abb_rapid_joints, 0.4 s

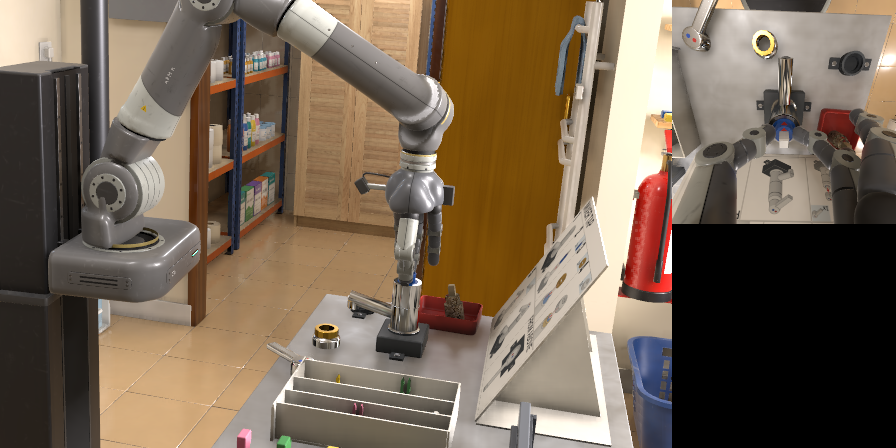R joints 5 20 0 100 -20 71 -108, 589 -44 143, 0 0 -100, 10 99 0, 21, tips 0 -23 175, 30 94 176, 0 21 177, -30 95 176. Torso joints 724. Camera 648 -1448 604, -13 95 -27, 99 15 6
MoveAbsJ [4.7,20.0,0.0,99.6,-19.7,71.2,-108.5], vmax, fine, tool0;
g_MoveTo 20.8;
Set_thumb [0.0,-23.2,175.3];
Set_index [30.3,94.0,176.2];
Set_middle [0.0,20.9,177.5];
Set_ring [-30.3,94.7,176.4];
Set_torso [723.9];

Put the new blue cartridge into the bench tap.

MoveAbsJ [4.7,20.1,0.0,99.8,-19.5,70.8,-108.3], vmax, fine, tool0;
g_MoveTo 27.5;
Set_thumb [0.0,-27.1,175.4];
Set_index [30.3,94.1,176.1];
Set_middle [0.0,24.7,177.5];
Set_ring [-30.3,94.9,176.0];
